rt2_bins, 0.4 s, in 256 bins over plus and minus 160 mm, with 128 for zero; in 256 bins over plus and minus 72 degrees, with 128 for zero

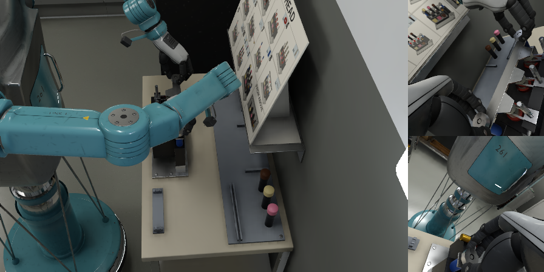R 468 -80 180, 0 0 -100, -91 42 0, 18, tips 15 30 124, 24 63 125, 6 63 125. L 469 124 180, 1 1 -100, -87 49 0, 18, tips 15 -30 124, 25 -63 126, 6 -63 125. Base. Camera 447 -846 1075, 7 64 -77, 100 -9 2

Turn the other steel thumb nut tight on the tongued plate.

0 128 128 129 128 128 83 245 128 128 128 128 128 128 128 128 128 128 128 128 128 128 83 246 128 128 128 128 128 128 128 128 128 128 128 128
